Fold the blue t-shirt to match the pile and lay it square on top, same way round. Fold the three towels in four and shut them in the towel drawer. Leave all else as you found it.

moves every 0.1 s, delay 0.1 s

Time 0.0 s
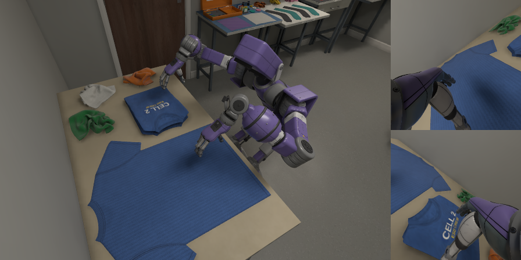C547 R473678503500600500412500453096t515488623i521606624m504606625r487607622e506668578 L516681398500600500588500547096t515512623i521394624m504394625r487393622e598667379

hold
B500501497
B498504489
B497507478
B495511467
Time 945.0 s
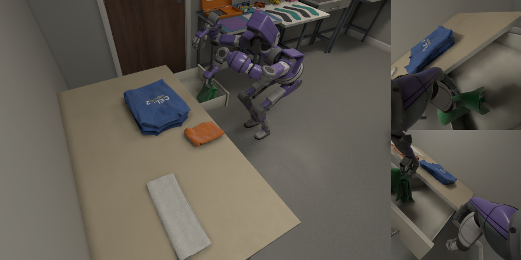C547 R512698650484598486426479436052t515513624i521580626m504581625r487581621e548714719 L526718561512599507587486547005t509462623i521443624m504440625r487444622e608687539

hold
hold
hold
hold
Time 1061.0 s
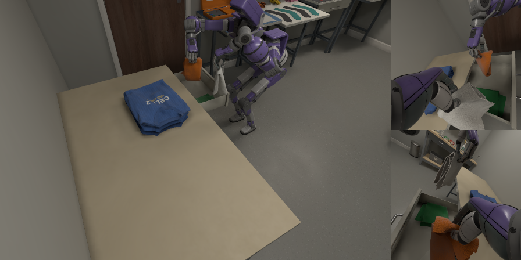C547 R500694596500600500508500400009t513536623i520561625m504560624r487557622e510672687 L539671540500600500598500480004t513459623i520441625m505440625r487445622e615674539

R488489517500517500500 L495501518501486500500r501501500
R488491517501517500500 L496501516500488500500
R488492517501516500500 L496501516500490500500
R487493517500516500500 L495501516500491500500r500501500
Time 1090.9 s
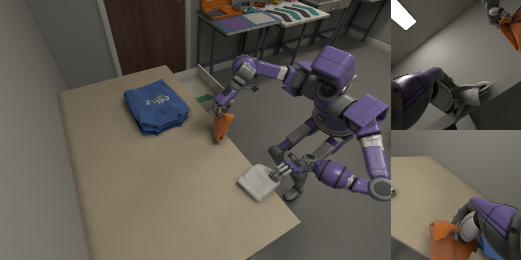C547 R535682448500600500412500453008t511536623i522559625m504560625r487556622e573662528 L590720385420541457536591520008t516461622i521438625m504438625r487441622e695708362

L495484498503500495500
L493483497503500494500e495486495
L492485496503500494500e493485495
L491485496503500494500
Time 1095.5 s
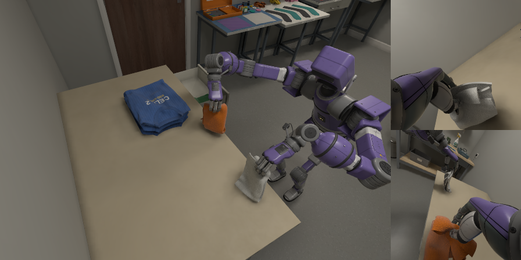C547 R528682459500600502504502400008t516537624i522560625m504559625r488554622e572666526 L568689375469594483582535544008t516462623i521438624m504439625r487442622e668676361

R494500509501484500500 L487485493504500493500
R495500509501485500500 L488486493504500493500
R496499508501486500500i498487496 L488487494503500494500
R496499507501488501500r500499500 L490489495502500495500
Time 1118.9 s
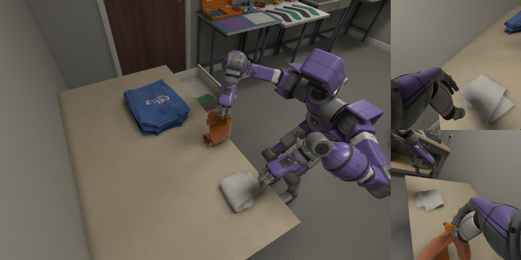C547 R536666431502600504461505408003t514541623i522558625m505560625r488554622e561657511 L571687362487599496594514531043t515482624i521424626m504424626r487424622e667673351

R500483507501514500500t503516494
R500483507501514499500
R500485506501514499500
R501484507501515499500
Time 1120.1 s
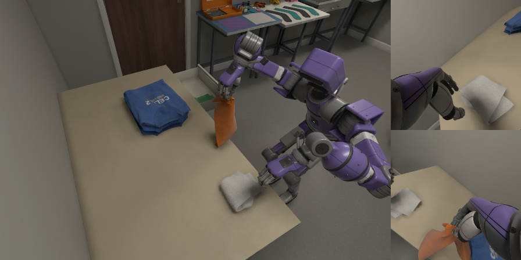C547 R538647440508600505416510447003t512541623i522558625m505561626r488554622e566642510 L571687362487599496594514531043t515482624i521424626m504424626r487424622e667673351

R501495503501506500500
hold
hold
hold
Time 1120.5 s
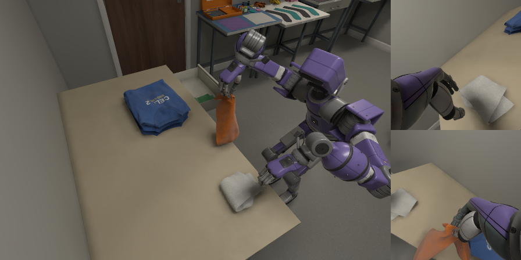C547 R538646441509599505412510453003t512541623i522557625m505561626r488554622e567640509 L571687362487599496594514531043t515482624i521424626m504424626r487424622e667673351

hold
hold
hold
hold
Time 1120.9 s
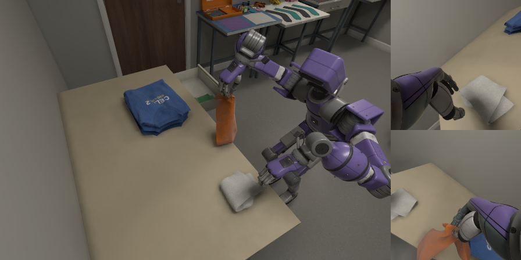C547 R538646441509599505413510453003t512541623i522557625m505561626r488554622e567640509 L571687362487599496594514531043t515482624i521424626m504424626r487424622e667673351

hold
hold
hold
hold
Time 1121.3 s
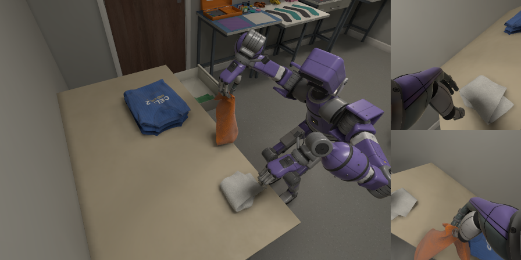C547 R538646441509599505413510453003t512541623i522557625m505561626r488554622e567640509 L571687362487599496594514531043t515482624i521424626m504424626r487424622e667673351

hold
hold
hold
hold
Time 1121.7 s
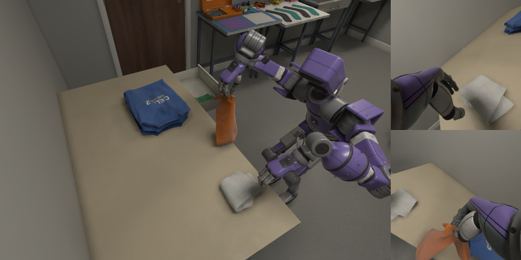C547 R538646441509599505413510453003t512541623i522557625m505561626r488554622e567640509 L571687362487599496594514531043t515482624i521424626m504424626r487424622e667673351

hold
hold
R503500501500500499500
R506501503e501498505
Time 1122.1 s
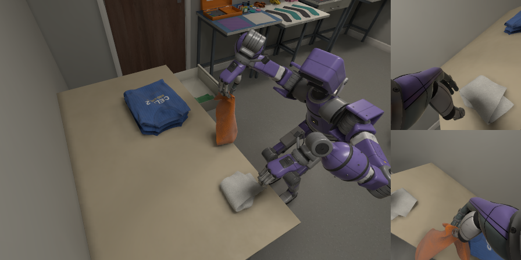C547 R538646441509599505413510453003t512541623i522557625m505561626r488554622e567640509 L571687362487599496594514531043t515482624i521424626m504424626r487424622e667673351

R510501505501500498500
R512502507 L500500500
R516503509501500498500
R518505510501500497500
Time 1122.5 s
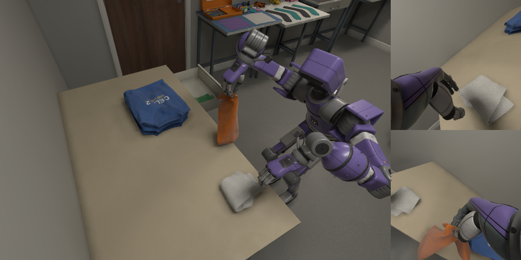C547 R543647443511599506413512453003t512541623i522557625m505561626r488554622e567640511 L571687362487599496594514531043t515482624i521424626m504424626r487424622e667673351

R519506510501500497500
R519508510502500497500
R518510510502501497500
R516512509502501496500
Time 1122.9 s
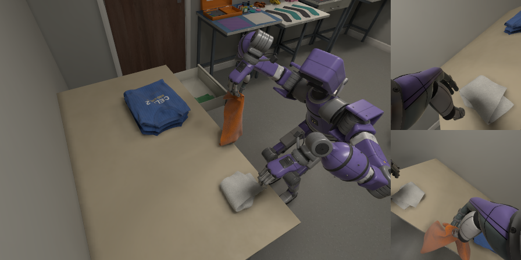C547 R551649447514599508413517453003t512541623i522557625m505561626r488554622e567642515 L571687362487599496594514531043t515482624i521424626m504424626r487424622e667673351

R512516507502500496500
R509519505502500496500e497508508
R506522503502500497500e497509509
R504523502501500498500
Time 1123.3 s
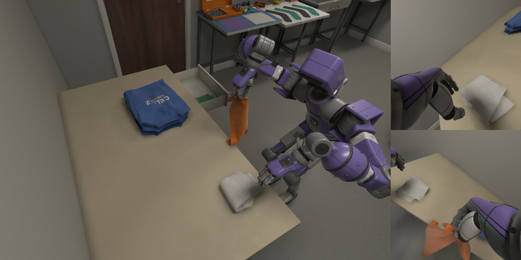C547 R556656450519598510414522454003t512541623i522557625m505560626r488554622e565645519 L571687362487599496594514531043t515482624i521424626m504424626r487424622e667673351

R503523501501500498500
R502522501501500498500
R502523501
R502523501500500498500
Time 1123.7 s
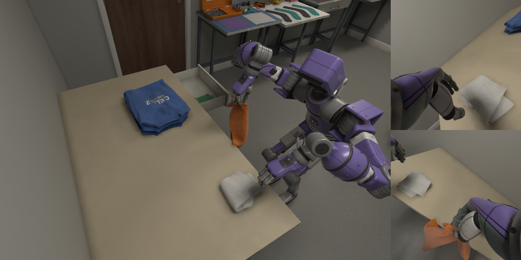C547 R557666451522597512415524454003t512541623i522557625m505560626r488554622e564650521 L571687362487599496594514531043t515482624i521424626m504424626r487424622e667673351

R501523501
R501523501501500499500
R501523500501500499500
R501524500501500498500
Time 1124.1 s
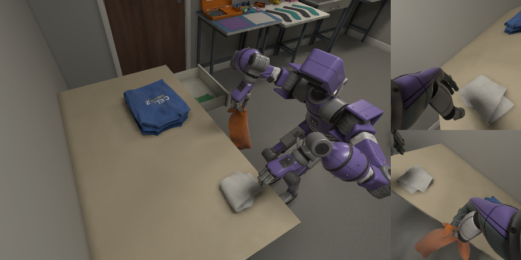C547 R558676451523597512415526454003t512541623i522557625m505560625r488554622e562655524 L571687362487599496594514531043t515482624i521424626m504424626r487424622e667673351

R500523501
R500523500t505517493e499508506
R499523500
R498523499
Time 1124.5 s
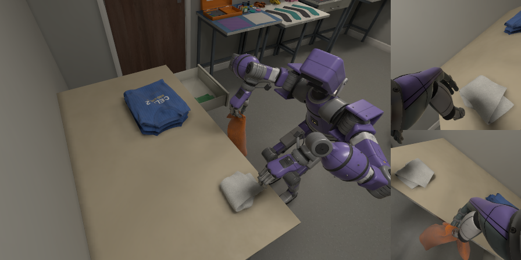C547 R558685451524596513416528454003t512541623i522557625m505560625r488554622e561660526 L571687362487599496594514531043t515482624i521424626m504424626r487424622e667673351

R497523499
R497523498
R497523498
R496523498
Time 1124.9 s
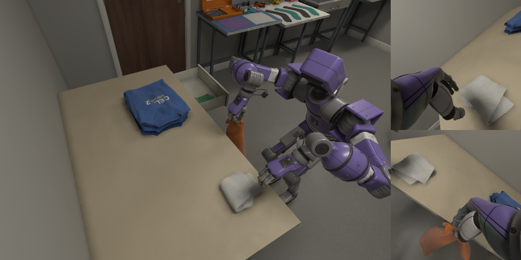C547 R557695450525596513416528454003t512541623i522557625m505560625r488554622e561664528 L571687362487599496594514531043t515482624i521424626m504424626r487424622e667673351

R495523497
R494522496
R491520495
R488518494
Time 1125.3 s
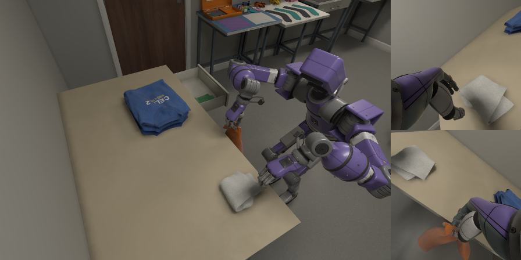C547 R555703449525596513416528454003t512541623i522557625m505560625r488554622e560669528 L571687362487599496594514531043t515482624i521424626m504424626r487424622e667673351

R485514492
R483509491e499500492
R481506490
R480504489
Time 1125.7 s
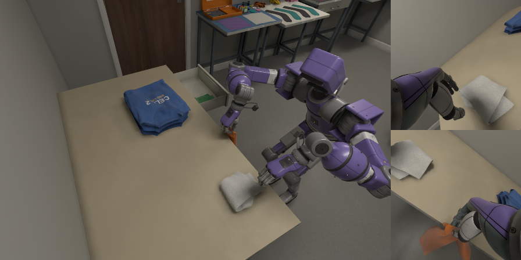C547 R549709446525596513416528454003t512541623i522557625m505560625r488554622e559672526 L571687362487599496594514531043t515482624i521424626m504424626r487424622e667673351

R480505489
R479503488
R479502489
R480500489
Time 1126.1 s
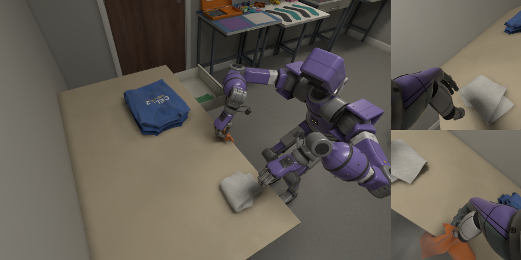C547 R541711442525596513416528454003t512541623i522557625m505560625r488554622e559672521 L571687362487599496594514531043t515482624i521424626m504424626r487424622e667672351

R480499489
R480498489
R480496489499500502500
R480494489
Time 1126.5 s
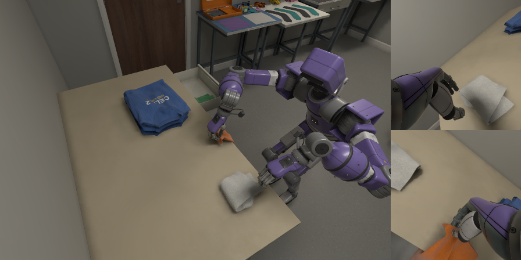C547 R533711437525596513416528454003t512541623i522557625m505560625r488554622e558672515 L571687362487599496594514531043t515482624i521424626m504424626r487424622e667672351

R480493489499500502500
R481493490
R481491490499500502500
R482490490499500503500
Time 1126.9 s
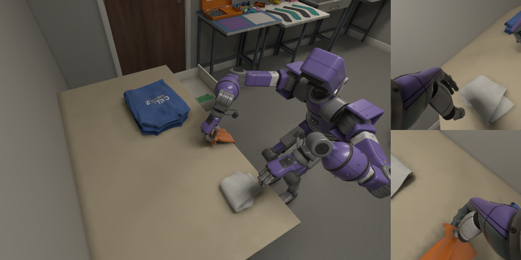C547 R523708433523597512415526454003t512541623i522557625m505560625r488554622e558671508 L571687362487599496594514531043t515482624i521424626m504424626r487424622e667672351

R483487491498501504500
R485486491498501504500e502490489
R486484492498500504500e503488492
R487483493498500504500
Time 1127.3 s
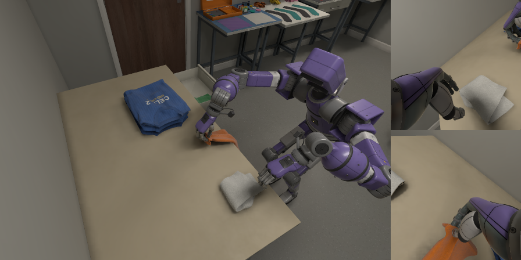C547 R516702429518598510414521454003t512541623i522557625m505560625r488554622e559668503 L571687362487599496594514531043t515482624i521424626m504424626r487424622e667672351

R489483494498500504500
R492486495498500504500
R494490497
R496492498
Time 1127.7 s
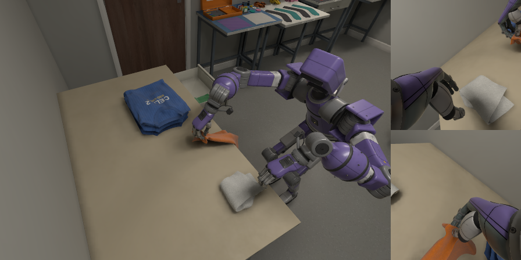C547 R512697427514599507413516453003t512541623i522557625m505561626r488554622e560665499 L571687362487599496594514531043t515482624i521424626m504424626r487424622e667673351

R498496499500500501500
hold
R500500500
hold
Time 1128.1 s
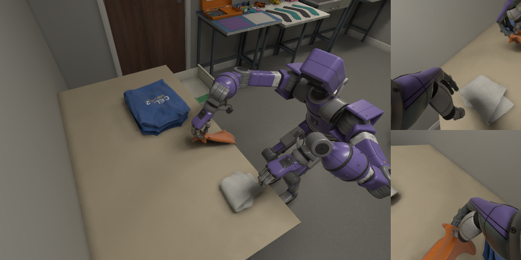C547 R511695426512599507413514453003t512541623i522557625m505561626r488554622e560664498 L571687362487599496594514531043t515482624i521424626m504424626r487424622e667673351

hold
hold
hold
hold
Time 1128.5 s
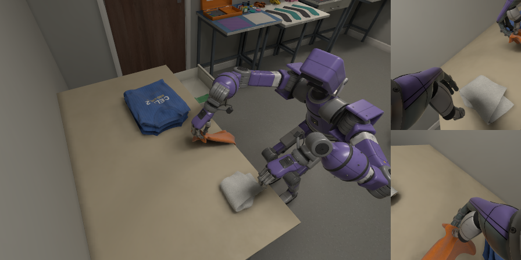C547 R511695426512599507413514453003t512541623i522557625m505561626r488554622e560664498 L571687362487599496594514531043t515482624i521424626m504424626r487424622e667673351

hold
hold
hold
hold
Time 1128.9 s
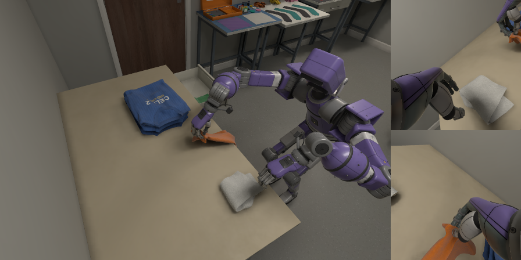C547 R511695426512599507413514453003t512541623i522557625m505561626r488554622e560664498 L571687362487599496594514531043t515482624i521424626m504424626r487424622e667673351

hold
hold
hold
R498502499
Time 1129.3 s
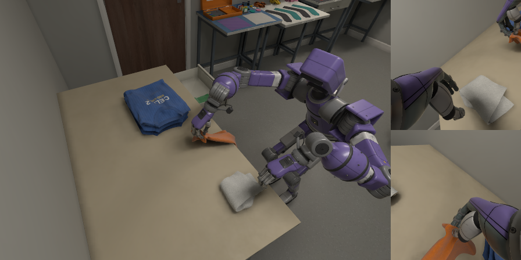C547 R511695426512599507413514453003t512541623i522557625m505561626r488554622e560664498 L571687362487599496594514531043t515482624i521424626m504424626r487424622e667673351

R496505498499500501500
R493508497
R491511496498500502500
R490514494498500503500
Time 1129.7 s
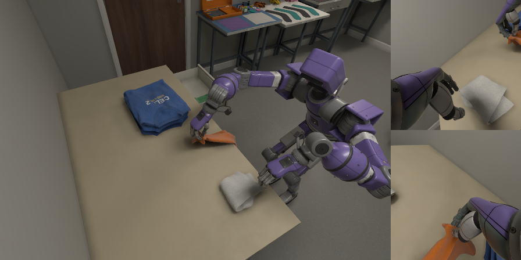C547 R509697425511599506413513453003t512541623i522557625m505561626r488554622e560665498 L571687362487599496594514531043t515482624i521424626m504424626r487424622e667673351

R489517494498500504500
R488518494498500504500
R489520494498501504500
R490520494498501504500
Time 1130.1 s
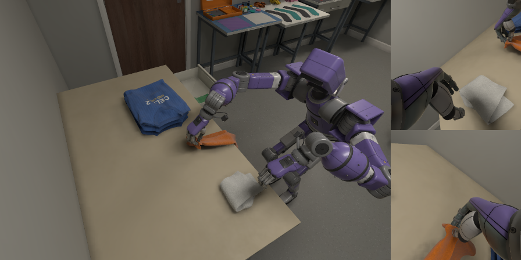C547 R504704423506600503412507452003t512541623i522557625m505561626r488554622e560669497 L571687362487599496594514531043t515482624i521424626m504424626r487424622e667673351

R491521495498500503500
R491521495498500503500
R492520496498500503500t505515494i498490496
R494513497499500503500t505512496i499491497m499493498
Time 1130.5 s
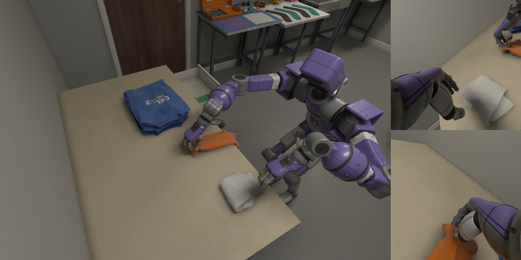C547 R500713420502600501412502453003t512541623i522557625m505561626r488554622e560674496 L571687362487599496594514531043t515482624i521424626m504424626r487424622e667673351

R496505499499500502500t505511496i499492497
R498500499499500502500t504507498i500494498m500495498r500501500
R499499500t504499500i499499499m500498498r500505500
R499499499499500501500t503490501i500505500m500503499r500509500
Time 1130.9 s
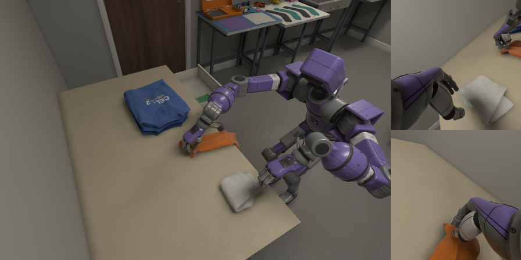C547 R499715420499600499412499452004t512540623i521558625m504560626r488554622e560676496 L571687362487599496594514531043t515482624i521424626m504424626r487424622e667673351

R499498499499500501500t502493501i500502500m500501499r500506500
R499498499499500502500t501489501i500508500m500506500r500508500
R499498499499500502500t500495500i500503500m500503500r500503500
R499498499t500492500i500508500m500508500r500508500
